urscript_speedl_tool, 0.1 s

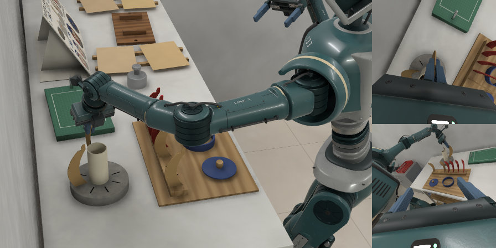R 298 813 1748, -59 34 -73, -72 19 67, 110. L -245 990 1378, -20 91 36, 87 -1 50, 3. Base. Camera 1161, 2 57 82, 100 -3 0

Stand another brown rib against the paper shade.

speedl(in_tool([0.000, 0.000, 0.000, 0.00, 0.00, 0.00]), a=5) # right
rq_move(0) # right
speedl(in_tool([-0.014, -0.003, 0.029, -0.02, 0.01, 0.03]), a=5) # left
rq_move(255) # left
set_base([0.000, 0.000, 0.00])
